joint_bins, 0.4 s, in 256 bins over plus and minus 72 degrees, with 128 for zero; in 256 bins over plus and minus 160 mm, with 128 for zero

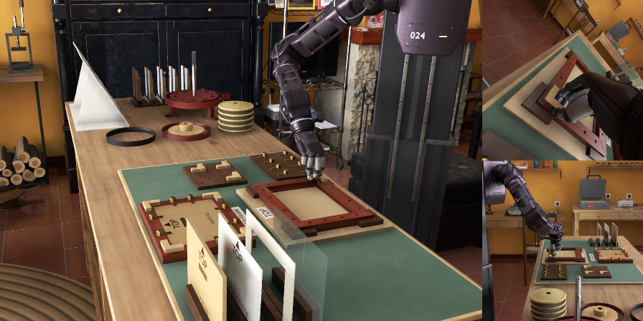R joints -32 48 -1 115 54 -41 -26, 292 -261 57, 1 -2 -100, 79 61 -1, 9, tips 12 25 104, 20 47 106, 5 47 105, -9 36 47, -18 35 43. Torso joints 853. Base. Camera 1566 -136 568, -91 -23 -35, -25 97 2

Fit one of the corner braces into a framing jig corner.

128 128 128 128 128 128 128 37 128 115 131 129 134 130 129 135 131 128 128 128 128 128 128 128 128 128 128
